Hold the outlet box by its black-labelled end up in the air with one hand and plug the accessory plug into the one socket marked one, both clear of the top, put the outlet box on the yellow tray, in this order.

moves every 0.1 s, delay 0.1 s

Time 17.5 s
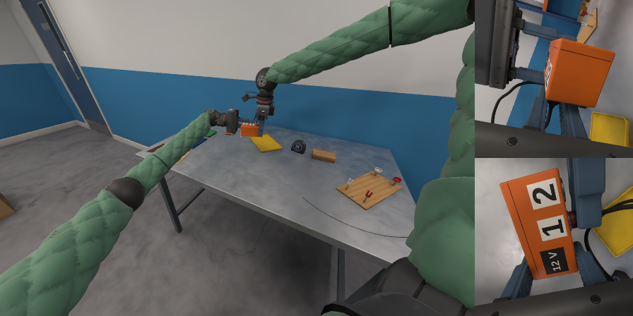C534 R529581418497600499520501598050e619476340 L522576430596507472493600499016e412596335

hold
hold
L499498498
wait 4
L500498499500500500518
hold
hold
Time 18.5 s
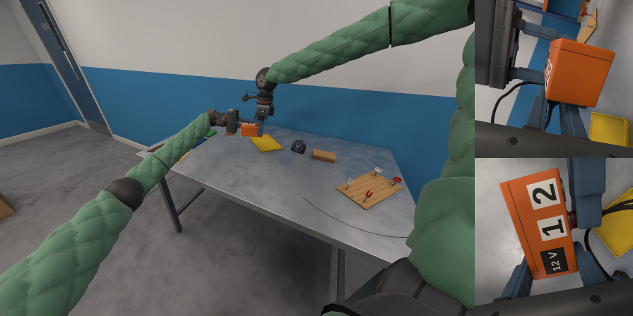C534 R529581418497600499520501598050e619477340 L522576430596507472493600499016e411596335

hold
hold
hold
L495498500
L486497504501499500500
R504498506500501500500 L479496506
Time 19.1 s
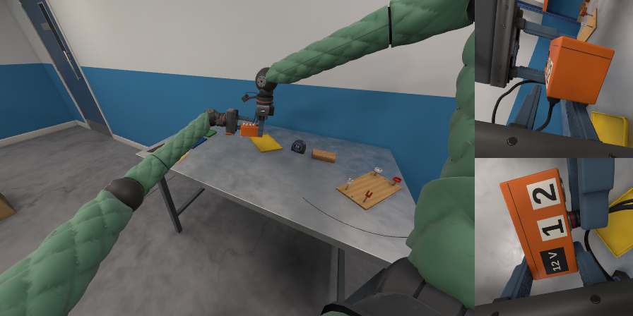C534 R529581419497600499520501598050e619477340 L518576432596507473493600500034e411596335

R511498519500504500500 L476496505
R518500531500507500500 L474496505
R523503541502510500500 L473495502
R525505546503514500490 L473492497e494494500
R524507542502513500490 L471491499e493491500
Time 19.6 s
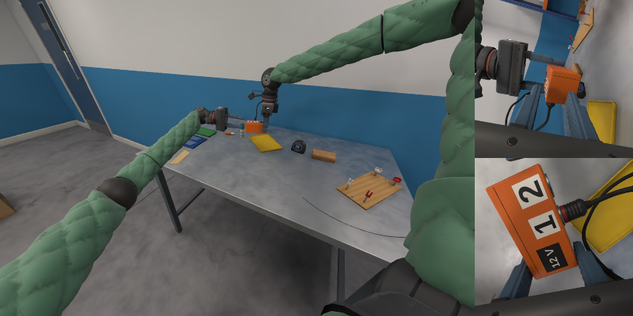C534 R538582435496600499529502596052e618482345 L506574434596507473493600500034e405594334

R524511540502512499490 L469489499
R523516538502512499500 L470489498
R521522536501511500500 L474490498
R519528533501512500500 L484493498
R515535527501512500500 L492496498e509502503
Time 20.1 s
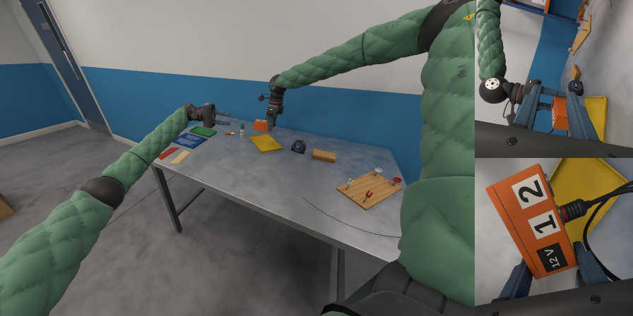C534 R551596458497600500552501586052e614490354 L492570435596507473493600500034e398592332

R509541518501512500500 Le511503503
R504541509501509500500
R500534501
R497524496501501500500
R496518494
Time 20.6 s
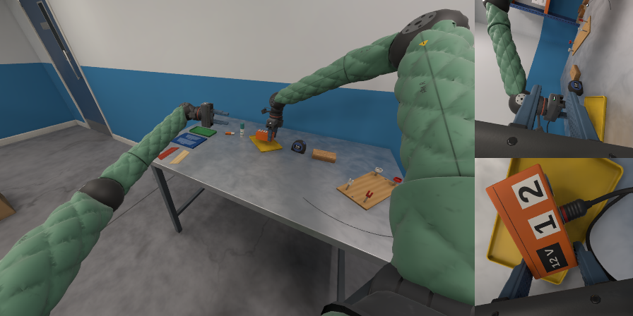C534 R553614461497600501560501580052e610498360 L491570434596507473493600500034e398593331

R497511495501500500500
R498506497
R499502498
hold
hold
hold
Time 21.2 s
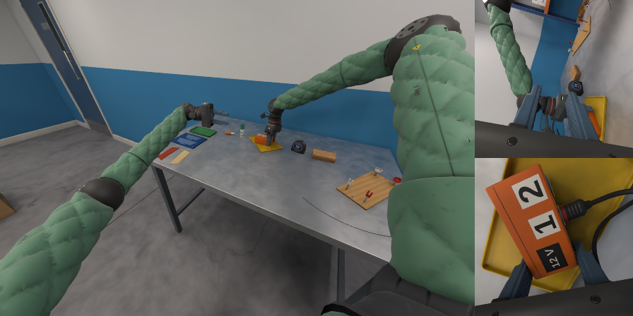C534 R552617460497600502560500580052e609499362 L491570435596507473493600500034e398593332

R500498499
hold
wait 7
R500498498500500500522
hold
hold
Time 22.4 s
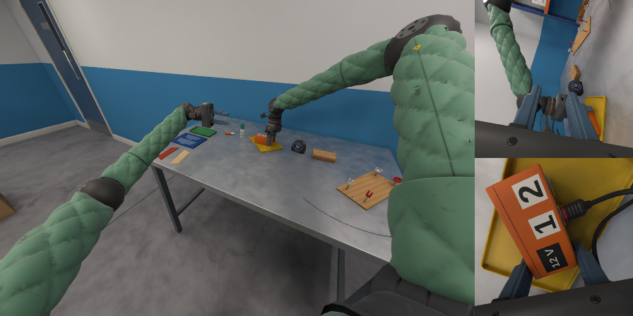C534 R552617460497600502560500580066e609499361 L491570434596507473493600500034e398593332

R499498499
hold
hold
R500492498
R500482498
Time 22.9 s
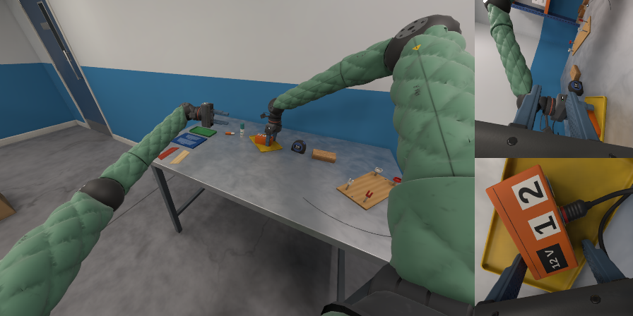C534 R552616460497600502560500580074e609498361 L491570434596507473493600500034e398593332

R498470498
R495460497
R490455497
R484455496
R479456496 L499498499
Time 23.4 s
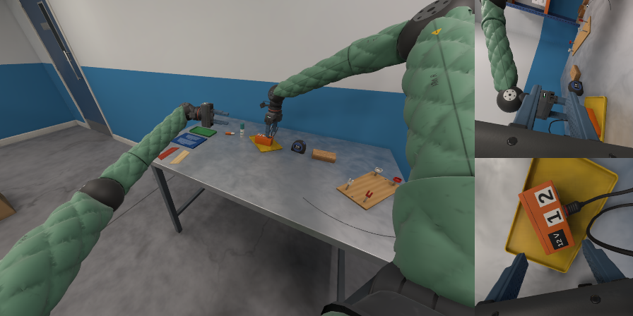C534 R547595459497600502560500580074e609490356 L491570434596507473493600500034e398593332

R477459496
R478464496e489502506
R483472496e495509508
R491482497e494508509
R495490498e491506509
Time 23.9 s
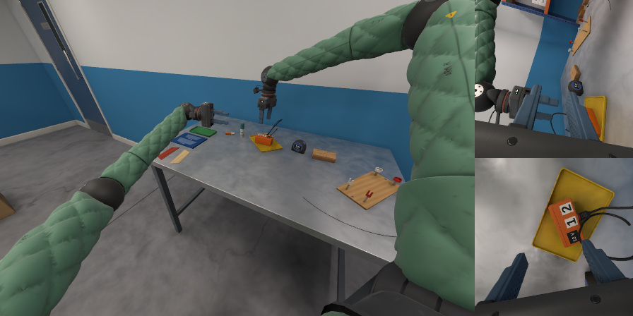C534 R538580458497600502560500580074e608486355 L491570435596507473493600500034e398593332

hold
hold
L500498498
hold
hold
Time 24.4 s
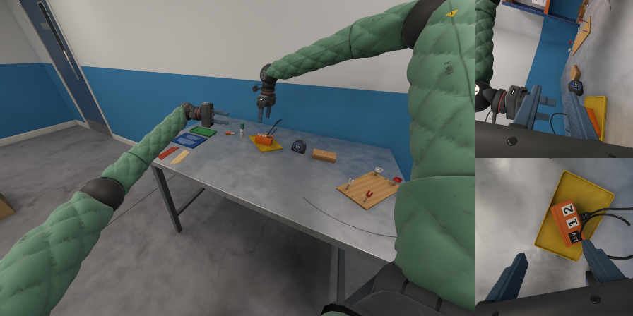C534 R538580458497600502560500580074e607486355 L491570434596507473493600500034e398593332

hold
L499498499
hold
hold
hold
R499498498
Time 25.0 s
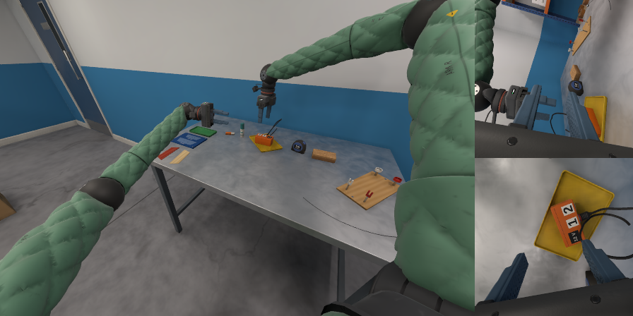C534 R538580458497600502560500580074e607486355 L491570435596507473493600500034e398593332

hold
hold
hold
hold
hold
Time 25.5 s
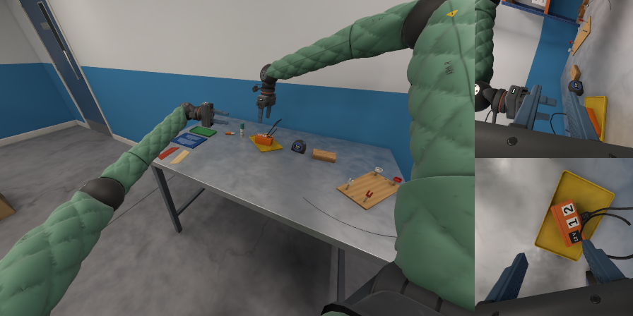C534 R538580458497600502560500580074e607486355 L491570435596507473493600500034e398593332

done
